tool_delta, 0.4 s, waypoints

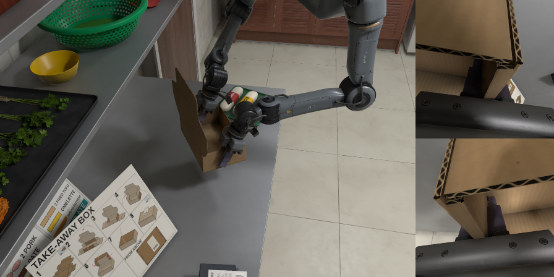R -94 1005 1217, -42 89 -16, 35 -1 -94, 14. L 0 1001 985, -41 90 -15, 34 -1 -94, 14. Base. Camera 1155, -3 67 74, 100 5 0

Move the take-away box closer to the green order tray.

R499500500500499500499 L499500500501501500498 B500498579
